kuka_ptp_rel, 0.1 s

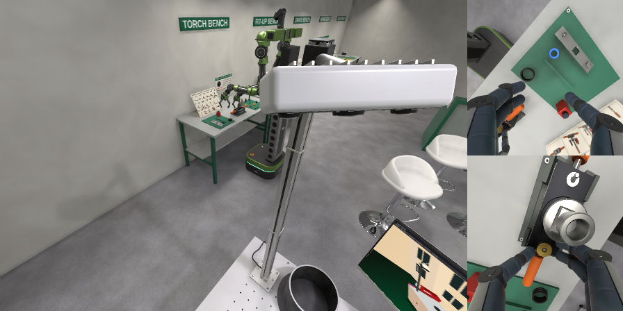R joints -49 12 66 -21 -43 -148, 437 144 879, 0 0 -100, -89 -45 1, 31, tips 0 -24 145, 12 25 147, -12 23 146. L joints 26 -12 109 -11 -59 -163, 410 402 975, 0 0 -100, 76 65 0, 62, tips 0 40 146, 12 -39 147, -12 -39 147. Torso joints 824. Base. Camera -1057 2017 1866, 51 -62 -59, -77 -64 1

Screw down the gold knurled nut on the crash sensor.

R: PTP_REL {A1 0.05, A2 -0.02, A3 -0.01, A4 0.05, A5 0.06, A6 -0.07}
R: GRIP(20.2)
R: SET_thumb({thumb_x 0.0, thumb_y 2.0, thumb_z -0.6})
R: SET_index({index_x 0.0, index_y -1.9, index_z -0.3})
R: SET_middle({middle_x 0.0, middle_y -1.9, middle_z -0.5})
L: GRIP(61.9)
